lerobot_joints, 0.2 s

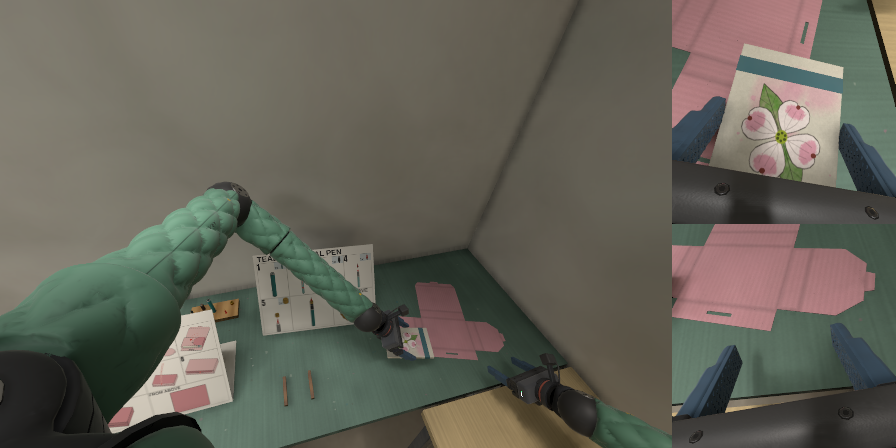R joints 33 69 -80 109 -2 -13 -117, 623 -350 68, 62 45 -64, 59 -81 0, 80. L joints 75 27 -129 104 -1 -17 -105, 612 -64 62, 22 -67 -71, -95 -32 0, 99. Torso joints 920. Base. Camera 145 24 909, 73 25 -64, 33 -94 0
{"right_j1.pos": 32.9, "right_j2.pos": 68.6, "right_j3.pos": -80.3, "right_j4.pos": 108.6, "right_j5.pos": -2.2, "right_j6.pos": -12.9, "right_j7.pos": -117.3, "right_grip.pos": 72, "left_j1.pos": 74.9, "left_j2.pos": 26.7, "left_j3.pos": -128.7, "left_j4.pos": 103.8, "left_j5.pos": -1.0, "left_j6.pos": -17.1, "left_j7.pos": -105.0, "left_grip.pos": 90, "t1.pos": 919.6, "forward.pos": 0.0, "left.pos": 0.0, "turn_left.pos": 0.0}

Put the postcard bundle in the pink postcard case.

{"right_j1.pos": 32.9, "right_j2.pos": 68.6, "right_j3.pos": -80.3, "right_j4.pos": 108.6, "right_j5.pos": -2.2, "right_j6.pos": -12.8, "right_j7.pos": -117.3, "right_grip.pos": 72, "left_j1.pos": 76.5, "left_j2.pos": 21.4, "left_j3.pos": -129.3, "left_j4.pos": 99.0, "left_j5.pos": 1.4, "left_j6.pos": -15.1, "left_j7.pos": -103.9, "left_grip.pos": 81, "t1.pos": 919.6, "forward.pos": 0.1, "left.pos": 0.0, "turn_left.pos": 0.0}
